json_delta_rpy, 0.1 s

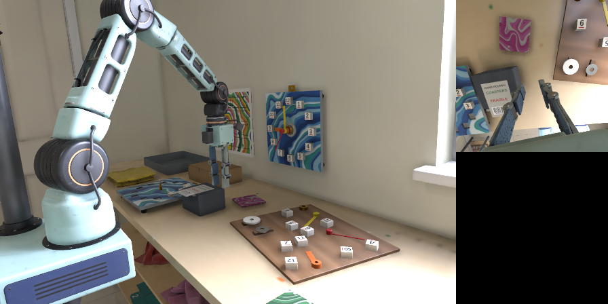R 476 168 125, 0 1 -100, 15 -99 -1, 37. Base. Camera -50 -698 404, 54 82 -18, 83 -55 -7

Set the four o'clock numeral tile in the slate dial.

{"arm": {"position": {"x": 8.8, "y": -28.3, "z": -0.2}, "rotation": {"roll": -0.1, "pitch": 0.0, "yaw": 0.9}}}
